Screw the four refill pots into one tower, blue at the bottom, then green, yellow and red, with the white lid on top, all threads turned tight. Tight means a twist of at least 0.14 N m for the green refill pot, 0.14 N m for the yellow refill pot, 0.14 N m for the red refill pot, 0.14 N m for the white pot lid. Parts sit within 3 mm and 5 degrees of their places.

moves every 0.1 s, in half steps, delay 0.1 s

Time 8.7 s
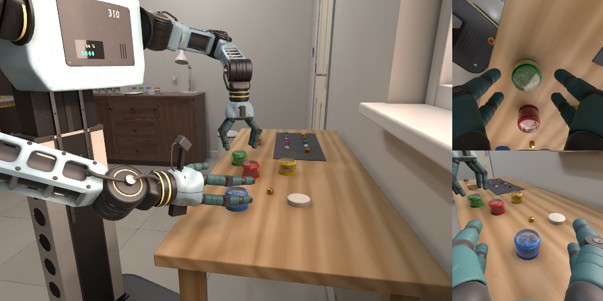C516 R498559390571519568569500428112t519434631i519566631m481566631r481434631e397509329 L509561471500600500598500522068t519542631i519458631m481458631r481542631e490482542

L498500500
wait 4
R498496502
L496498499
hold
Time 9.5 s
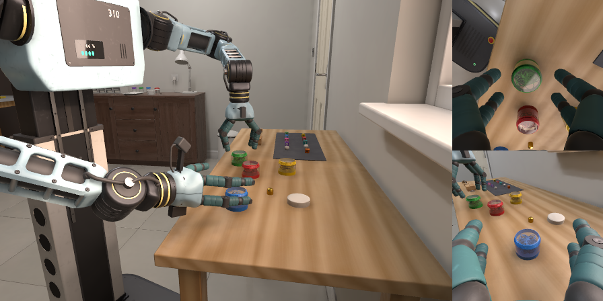C516 R497559390571519567569500427112t519434631i519566631m481566631r481434631e396510329 L509561471500600500597500522068t519542631i519458631m481458631r481542631e491482542

hold
L498498502
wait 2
R508510510 L498516500t500488500i500511500m500511500r500488500
R520522521 L498534498
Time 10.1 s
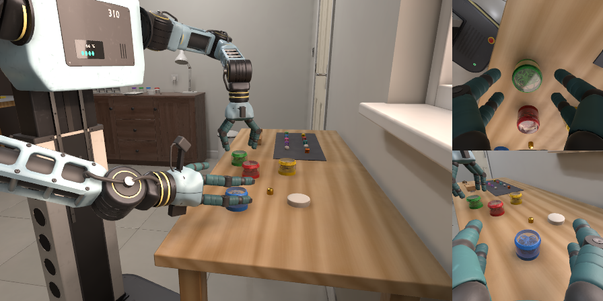C516 R498559390571519567569500427112t519434631i519566631m481566631r481434631e397510329 L509561471500600500597500522064t519540631i519459631m481459631r481540631e491482542

R528532529 L498548498t500488500i500512500m500512500r500488500
R528538529 L500548498t500495500i500511500m500511500r500489500
R523534526 L498536500t500495500i500505500m500505500r500495500
R514526518500502500500 Lt500495500i500506500m500506500r500495500
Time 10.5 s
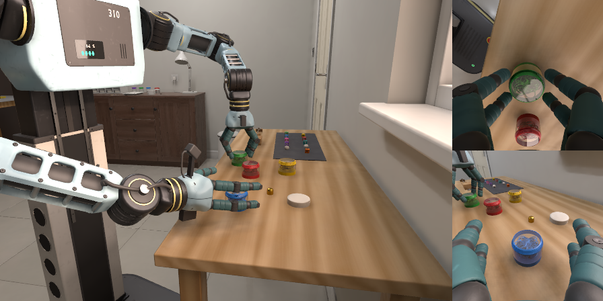C516 R502565395571519568569500427112t519434631i519566631m481566631r481434631e402515334 L509569471500600500597500522039t519528631i519473631m481472631r481527631e492485540

R508514510 Lt500492498i500510497m500510497r500490497
L498500502t500499499i500502499m500502499r500498499
Lt500496499i500507498m500507498r500493498
R498500502 Lt500493498i500511497m500512497r500488497
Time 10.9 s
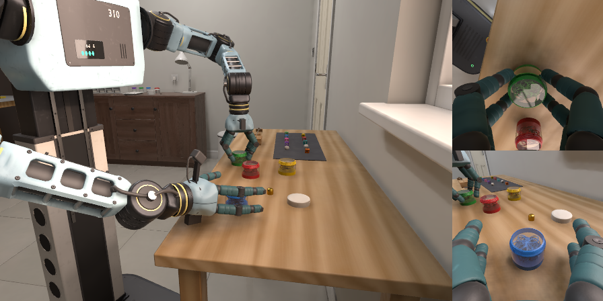C516 R504567396572519567568500427112t519434631i519566631m481566631r481434631e403516335 L509569471500600500597500522033t519524631i519475631m481475631r481524631e492485540

Lt500488497i500518495m500518495r500482495
Lt500488496i500518494m500519494r500481494
Rm500498500r500502500 Lt500490497i500516495m500516495r500484495
Rm500487504r500513504 Lt500491498i500514496m500514496r500486496
Rm500483505r500517505 Lt500493498i500513496m500513496r500487496
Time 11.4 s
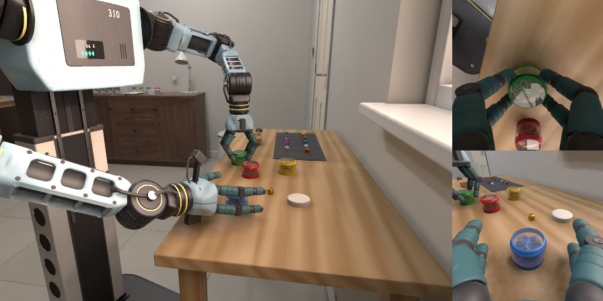C516 R504567396572519567568500427112t519434631i519566631m481563632r481437632e403516335 L509569471500600500597500522031t519523630i519476631m481476631r481524631e492485540

Rm500483504r500517504 Li500512497m500512497r500488497
Rm500483503r500517503 Lt499494499i500511497m500511497r500489497
Rm500483502r500517502
Rm500483501r500517501
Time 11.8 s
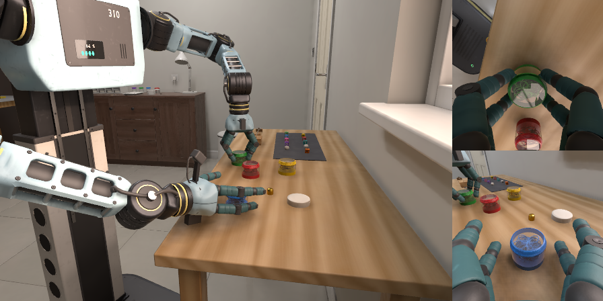C516 R504567396572519567568500427112t519434631i519566631m481543637r481457637e403516335 L509569471500600500597500522032t519524631i519476631m481476631r481524631e492485540

Rm500483500r500517500 Li500510497m500510497r500489497
Rm500486499r500514499 Li500510498
Rm500489498r500511498 Lt500494499i500509498r500490498
Rm500487498r500513498 Lm500509498r500491498
Rm500486498r500515498 Lt500495499
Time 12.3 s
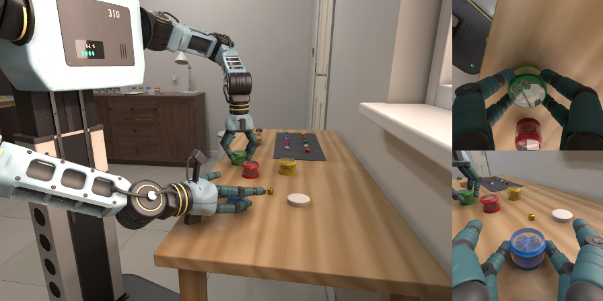C516 R504567396572519567568500427112t519434631i519566631m481530637r481470637e403516335 L509569471500600500597500522032t519524631i519476631m481475631r481524631e492485540

Li500508498m500508498
Lt500496499r500492498
L498496500500498500500t500494498i500510497m500510497r500490497
L498482500500492500500t500489496i500518494m500518494r500482494
L499462496500484500500t500484494i500525490m500525490r500475490
L498440475500472500500r500475490
L494424445500460500500
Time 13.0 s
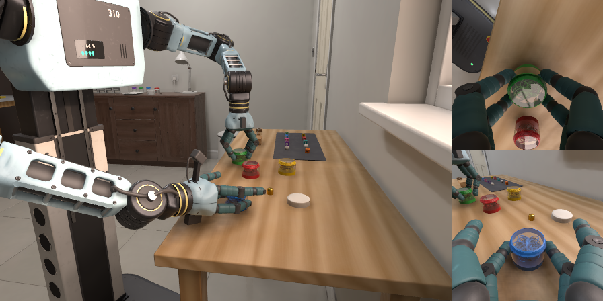C516 R504567396572519567568500427112t519434631i519566631m481530637r481470637e403516335 L509566471500600500596500527030t519523630i519476630m481476630r481523630e492484540

L493424406500454500500i500525491m500525491e555508441
L491434377500452500500
L492450357500452500500
L490462346500450500500
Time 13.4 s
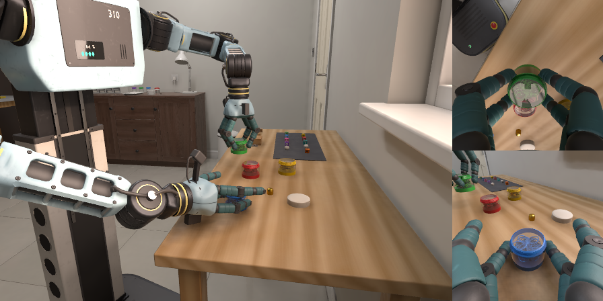C516 R504567396572519567568500427112t519434631i519566631m481530637r481470637e403517335 L508555456500600500586500550030t519523630i519476630m481476630r481523630e502487528

L489472342498450500500
L487480341498450500500
L487488341498450500500
L488496339498450500500e518516340
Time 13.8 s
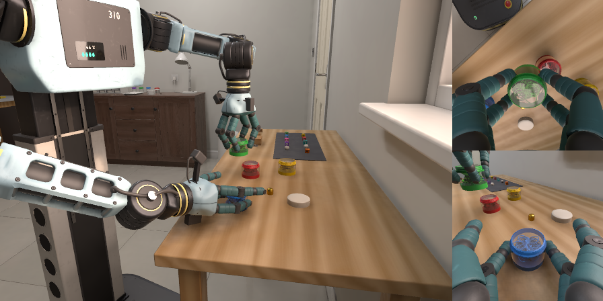C516 R504567396572519567568500427112t519434631i519566631m481530637r481470637e403517335 L507550431500600500569500572030t519523630i519476630m481477630r481523630e510491504

L487508341498450500500
L490520348498452500500
L491532379498458498500
L495540417498466498500
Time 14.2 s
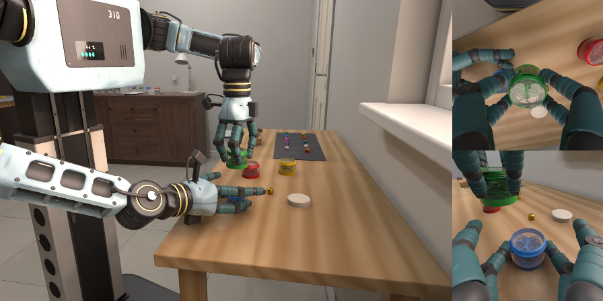C516 R504567396572519567568500427112t519434631i519566631m481530637r481470637e403517335 L505552405499600501547499588030t519523630i519476630m481477630r481523630e510494479

L496532456497478497500
hold
L500508498
L502502502498500500500
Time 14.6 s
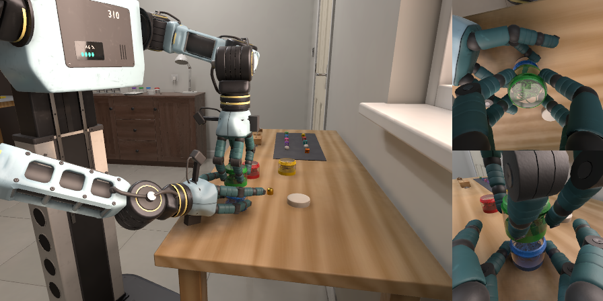C516 R503567396572519567568500427112t519434631i519566631m481530637r481470637e403517335 L504557397500600500536500593030t519523630i519476630m481477630r481523630e508496473

hold
hold
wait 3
L500500502
hold
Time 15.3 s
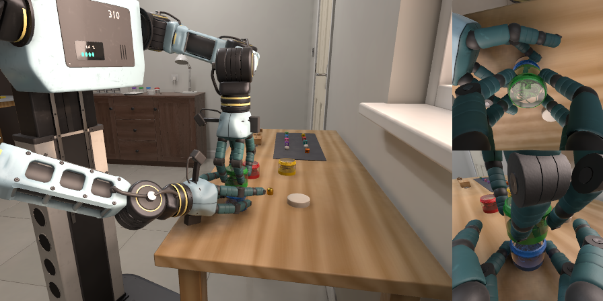C516 R503567396572519567568500427112t519434631i519566631m481530637r481470637e403517335 L504557397500600500536500593030t519523630i519476630m481477630r481523630e508496473

hold
L498506502
L498514502i501525490m501525490r501475490
L498520502i501525490m501525490r501475490
L498520502i501525490m501525490r501475490
L498516502t499486496i501525491m501525491r501475491
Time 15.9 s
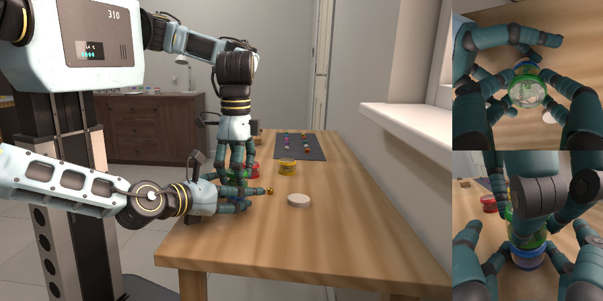C516 R503567396572519567568500427112t519434631i519566631m481530637r481470637e403517335 L504559397500600500536500593030t519523630i519476630m481477630r481523630e507497473

L498510502500504500500i501525491m501525491r501475491
L500506502500524500500i501525490m501525490r501475490
L500504502500550500500i501525490m501525490r501475490
L500504502500586500500i501525490m501525490r501475490
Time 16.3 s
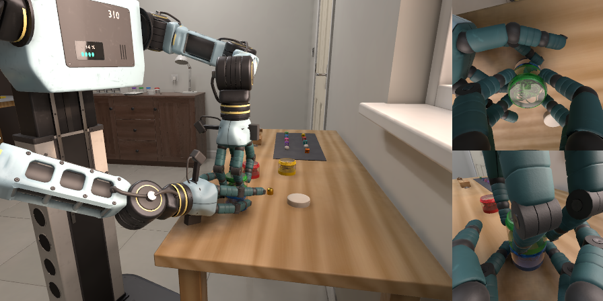C516 R503567396572519567568500427112t519434631i519566631m481530637r481470637e403517335 L504561397500600500541500591030t519523630i519476630m481477630r481523630e507497473

L500504502500618500500i502525490m502525490r502475490
L500504502500638500500i502525490m502525490r502475490
L502504502500648498500i502525490m502525490r502475490
L500504502500650498500i502525490m502525490r502475490
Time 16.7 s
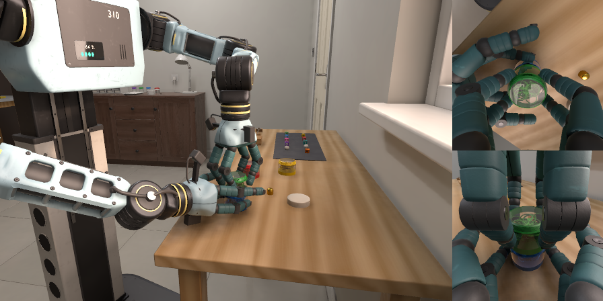C516 R503567396572519567568500427112t519434631i519566631m481530637r481470637e403517335 L504561397500600500587500550030t519523630i519476630m481477630r481523630e508495473

L499504504500652498500i502525490m502525490r502475490
L499504504500652500500i502525490m502525490r502475490
L499504504500652500500i502525491m502525491r502475491
L499504504500652500500i502525491m502524491r502475491
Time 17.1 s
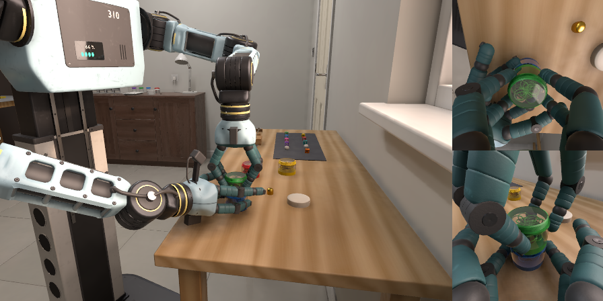C516 R504567396572519567568500427112t519434631i519566631m481530637r481470637e403517335 L504561397500600499595500469030t519523630i519477630m481477630r481523630e508493472

L500504502500652498500i502524490m502524490r502475490
L500504502500652498500i502524491m502524491r502475490
L500504502500650498500i502524491m502524491r502475490
L500504502500650500500i502524491m502524491r502475490
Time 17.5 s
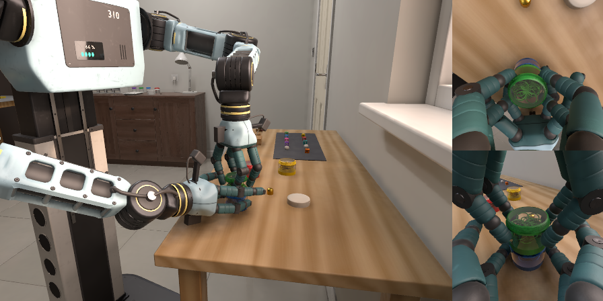C516 R503567396572519567568500427112t519434631i519566631m481531637r481470637e403517335 L504561397500600500541500409030t519523630i519477630m481477630r481523631e509491472

L499504504500652500500i502524491m502524491r502475490
L499504504500652498500i502524491m502524491r502475490
L499504504500652498500i502524491m502524491r502475490
L499504504500652498500i502524491m502524491r502475490
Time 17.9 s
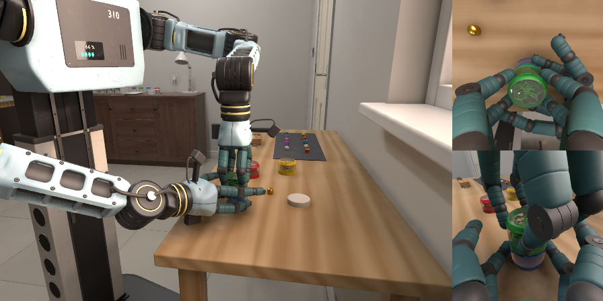C516 R503567396572519567568500427112t519434631i519566631m481531637r481470637e403517335 L504561397500600500460500409030t519523630i519477630m481477630r481523631e509489472

L500504502500652500500i502524491m502524491r502475490
L500504502500652500500i502524491m502524491r502475490
L499504504500652500500i502524491m502524491r502475490
L499504504500650500500i502524491m502524491r502475490
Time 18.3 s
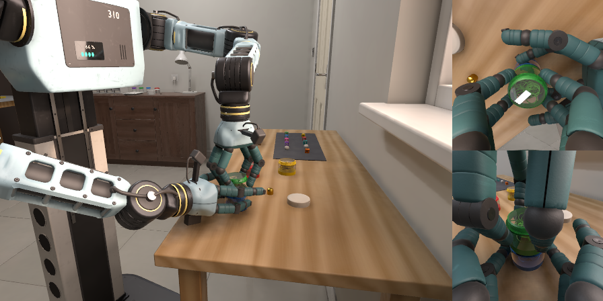C516 R503567396572519567568500427112t519434631i519566631m481531637r481470637e403517335 L504561397500600500405500469030t519523630i519477630m481477630r481523630e509488471

L499504504500650500500i502524491m502524491r502475490
L500504502500650500500i502524491m502524491r502475490
L500504502500652500500i502524491m502524491r502475490
L499504504500652500500i502524491m502524491r502475490
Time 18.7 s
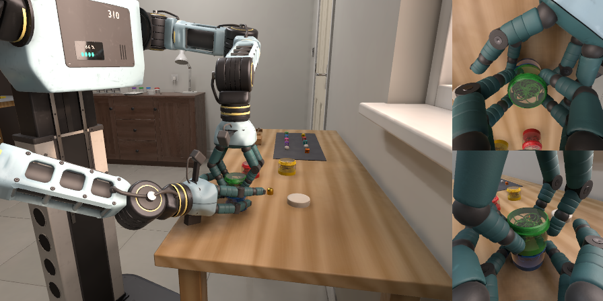C516 R503567396572519567568500427112t519434631i519566631m481531637r481470637e403517335 L504561397500600500413500549030t519523630i519477630m481477630r481523630e509487471

L499504504500648498500i502524491m502524491r502475490
L501504504500628500500i502524491m502524491r502475490
L501504504500602500500i502524491m502524491r502475490
L501504504500564500500i502524491m502524491r502475490
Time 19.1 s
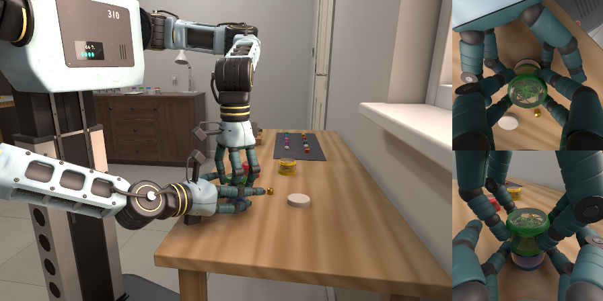C516 R503567396572519567568500427112t519434631i519566631m481531637r481470637e403517335 L504561397500600500473500596030t519523630i519477630m481477630r481523630e509486471

L499504504500534500500i502524491m502524491r502475490
Li502525491m502524491r502475490
Li502525491m502524491r502475490
Li502525491m502524491r502475490
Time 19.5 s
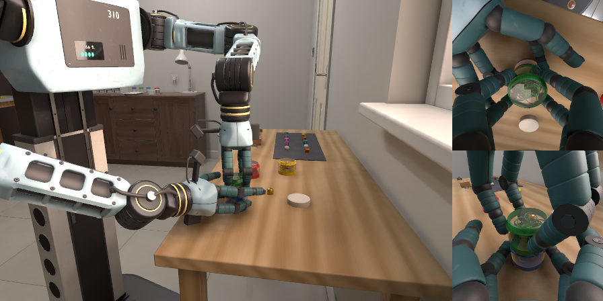C516 R503567396572519567568500427112t519434631i519566631m481531637r481470637e403517335 L504561397500600500493500600030t519523630i519477630m481477630r481523630e509486471

Li503525491m503524491r503475490
L500502502t499493498i501513496m501513496r501487496
L500500502t500501500i500500499m500501500r500501500
L499500504500486500500t500502500i500498500m500498500r500502500
L501500504500458500500t500504500i500496500m500496500r500504500
L499500504500424500500t500506500i500495500m500494500r500506500
L500500502500390500500t499506500i500494500m500494500r500507500e499500496
